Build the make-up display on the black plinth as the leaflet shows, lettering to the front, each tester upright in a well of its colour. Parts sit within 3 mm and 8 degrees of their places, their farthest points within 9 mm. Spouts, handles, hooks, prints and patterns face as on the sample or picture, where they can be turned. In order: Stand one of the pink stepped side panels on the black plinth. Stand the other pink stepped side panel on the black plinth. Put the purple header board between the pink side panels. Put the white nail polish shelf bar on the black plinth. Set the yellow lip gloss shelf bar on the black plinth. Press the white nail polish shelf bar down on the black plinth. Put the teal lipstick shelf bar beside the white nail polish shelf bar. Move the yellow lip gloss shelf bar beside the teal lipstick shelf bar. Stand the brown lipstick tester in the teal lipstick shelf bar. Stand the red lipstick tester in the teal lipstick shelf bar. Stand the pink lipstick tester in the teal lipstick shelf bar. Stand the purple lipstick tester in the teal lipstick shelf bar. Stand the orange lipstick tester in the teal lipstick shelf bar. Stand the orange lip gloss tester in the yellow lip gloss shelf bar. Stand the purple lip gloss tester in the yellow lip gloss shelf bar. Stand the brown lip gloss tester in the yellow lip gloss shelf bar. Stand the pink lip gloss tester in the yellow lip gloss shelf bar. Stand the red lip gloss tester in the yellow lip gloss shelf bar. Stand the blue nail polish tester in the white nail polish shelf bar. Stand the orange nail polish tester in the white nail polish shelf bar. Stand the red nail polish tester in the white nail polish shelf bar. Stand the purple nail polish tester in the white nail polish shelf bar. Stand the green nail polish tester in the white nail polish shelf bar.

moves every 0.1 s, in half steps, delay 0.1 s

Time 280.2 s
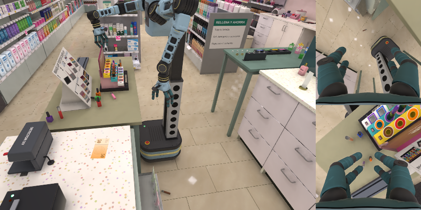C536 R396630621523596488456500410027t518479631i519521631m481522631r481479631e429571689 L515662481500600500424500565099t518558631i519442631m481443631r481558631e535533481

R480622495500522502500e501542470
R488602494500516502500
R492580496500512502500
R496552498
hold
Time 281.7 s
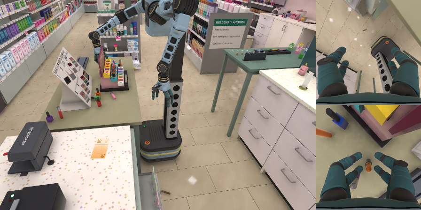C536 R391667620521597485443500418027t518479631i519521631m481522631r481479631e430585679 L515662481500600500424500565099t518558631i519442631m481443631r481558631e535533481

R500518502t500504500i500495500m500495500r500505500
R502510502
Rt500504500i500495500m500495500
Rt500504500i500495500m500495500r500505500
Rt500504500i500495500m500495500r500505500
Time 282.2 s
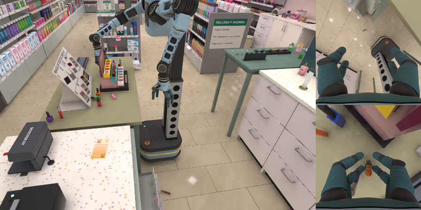C536 R391669620521597485443500418018t518483631i519517631m481517631r481483631e430586677 L515662481500600500424500565099t518558631i519442631m481443631r481558631e535533481

Rt500504500i500495500m500495500
Rt500504500i500495500m500500499r500499500
Rt500504501i500495500m500500499r500499500
Rt500504501i500495500
Rt500505500i500495500
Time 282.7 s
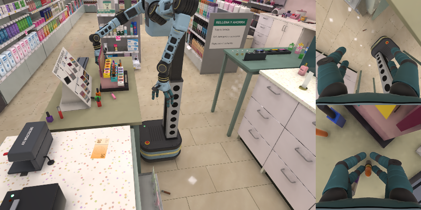C536 R391669620521597485443500418005t518489631i519510631m481516631r481484631e430586678 L515662481500600500424500565099t518558631i519442631m481443631r481558631e535533481

Rt500506500i500495500
Rt500503498i500497498m500497499r500505498
Rt500506497i500491496m500490497r500512496
Ri500491495
Rt500501499i500497498m500496499r500505499
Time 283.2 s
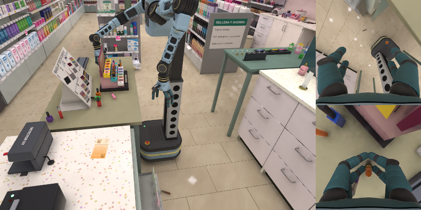C536 R391669620521597485443500418000t518493630i519506631m481515631r481486631e430586678 L515662481500600500424500565099t518558631i519442631m481443631r481558631e535533481

hold
R502490502
R502470504
R506442510498498500500
R511410516500494500500
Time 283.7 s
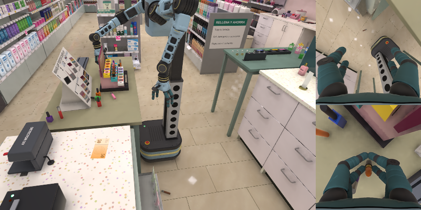C536 R391667620521597485443500418000t518493630i519506630m481515631r481486631e430586678 L515662481500600500424500565099t518558631i519442631m481443631r481558631e535533481

R515384522500488500500e500450552
R521366523500482500500e498440552
R529358519500478500500e500438548
R539356515502476500500
R554366502502474500500
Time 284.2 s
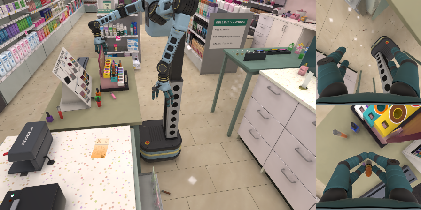C536 R395643623521597487451499413000t518493630i519506630m481515631r481486631e430576688 L515662481500600500424500565099t518558631i519442631m481443631r481558631e535533481

R574384485502474500500
R593420467502474500500
R610464448502474498500
R616508436502474498500
R612546430502474498500e482526455
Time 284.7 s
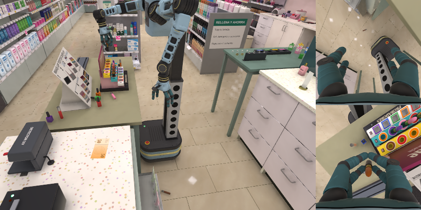C536 R414625616522597493469500405000t518493630i519506630m481515631r481486631e430570691 L515662481500600500424500565099t518558631i519442631m481443631r481558631e535533481

R589570425500476498500
R563582416500476498500
R533574419500480498500
R512556430500484500500
R498536452498490500500
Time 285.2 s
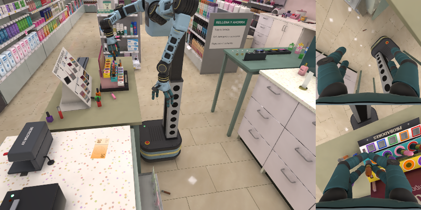C536 R425639602524597498484502401000t518493630i519506630m481515631r481486631e427577680 L515662481500600500424500565099t518558631i519442631m481443631r481558631e535533481

R497518474
hold
hold
hold
hold
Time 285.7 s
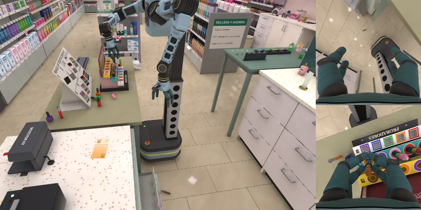C536 R425642597524597498487501401000t518493630i519506630m481515631r481486631e426579673 L515662481500600500424500565099t518558631i519442631m481443631r481558631e535533481

R500508502
R500518502
R502528504
R502532504
R502530504
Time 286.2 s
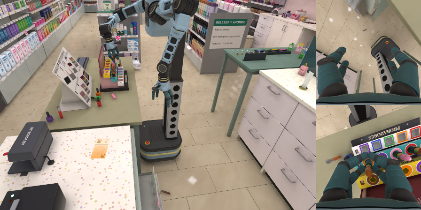C536 R425645597524597498487501401000t518493630i519506630m481515631r481486631e426580673 L515662481500600500424500565099t518558631i519442631m481443631r481558631e535533481

R502524504
R502514502
hold
hold
hold
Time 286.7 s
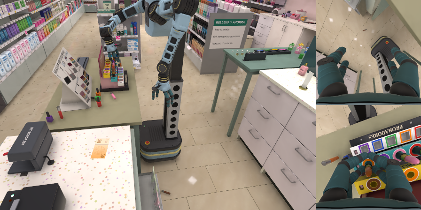C536 R425649597524597498487501401000t518493630i519506630m481515631r481486631e427582672 L515662481500600500424500565099t518558631i519442631m481443631r481558631e535533481

Rr500504498
R500498504t500498500i500501500m500498499r500502499
Rt500492501i500509501m500502500r500498500
Rt500488501i500513501m500504500r500495500
R502498502i500512501m500505500r500495500
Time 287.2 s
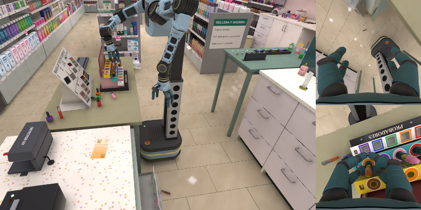C536 R425649597524597498487501401005t518488631i519510631m481516631r481484631e427582672 L515662481500600500424500565099t518558631i519442631m481443631r481558631e535533481

R502496502t500494500r500496500
R502480502i500504500m500502500
R504460502t500498500i500503500m500502500r500498500
R510432506500498502500t500498500r500498500
R517416515500498504500i500502500
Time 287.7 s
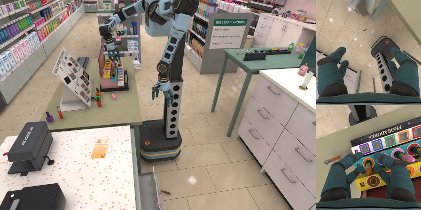C536 R425645597524597497487501401024t518480631i519520631m481521631r481480631e426581673 L515662481500600500424500565099t518558631i519442631m481443631r481558631e535533481

R526430545500498508500e502466548
R529460581502498512500e517470579
R524496611503498516500e536478605
R516522630503496518500e550478614
R511540638501496518500
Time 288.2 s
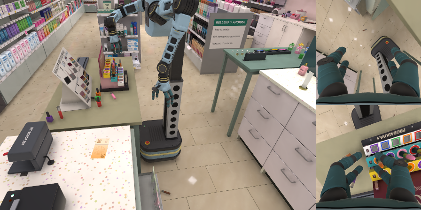C536 R429636609516599498488500401027t518478631i519522631m481522631r481478631e428575684 L515662481500600500424500565099t518558631i519442631m481443631r481558631e535533481

R509552634503496518500
R508570614503498516500
R507586588503498516500
R504584556502498514500
R503570530502498512500
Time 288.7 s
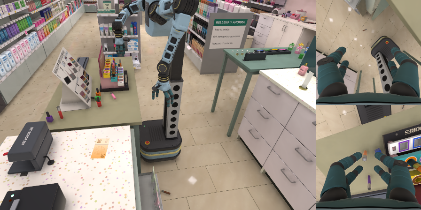C536 R430649633504600499490500400027t518478631i519522631m481522631r481478631e442573704 L515662481500600500424500565099t518558631i519442631m481443631r481558631e535533481

R502544512
hold
hold
hold
hold
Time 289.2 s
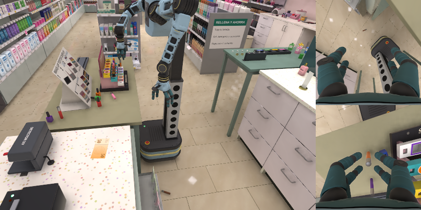C536 R430657635500600500491500400027t518478631i519522631m481522631r481478631e444576706 L515662481500600500424500565099t518558631i519442631m481443631r481558631e535533481

R502512502
R502524502
R502534502
R500536502
R500528502
R502518502t500505500i500495500m500495500r500506500
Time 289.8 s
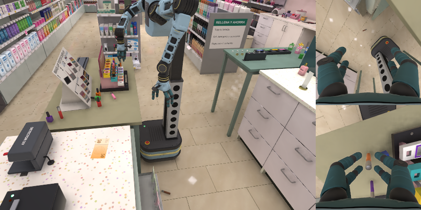C536 R430661635500600500491500400027t518478631i519522631m481522631r481478631e444578705 L515662481500600500424500565099t518558631i519442631m481443631r481558631e535533481

R502510502
Rt500505500i500495500m500495500
Rt500505500i500495500m500495500r500506500
Rt500505500i500495500m500495500r500506500
R502500502t500505500i500495500m500495500
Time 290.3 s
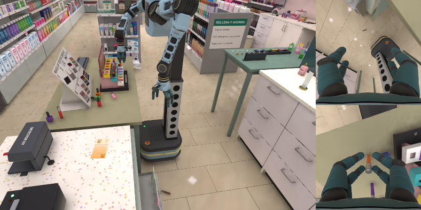C536 R430664635500600500491500400016t518484631i519516631m481516631r481484631e444579704 L515662481500600500424500565099t518558631i519442631m481443631r481558631e535533481

Rt500505500i500495500m500500499r500500499
Rt500505500i500495500m500500499r500500499
Rt500505500i500495500
Rt500505500i500495500
Rt500502500
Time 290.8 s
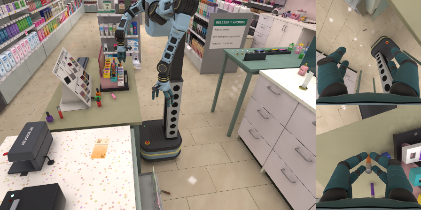C536 R430664635500600500491500400001t518492631i519509631m481516631r481485631e444579704 L515662481500600500424500565099t518558631i519442631m481443631r481558631e535533481

Rt500503498i500494497m500493498r500508497
Rt500507495i500488493m500486495r500514494
Rt500512493i500482489m500480491r500520491
Rt500505497i500492495m500490496r500510496
R502492502t500501500i500499499m500496499r500504499
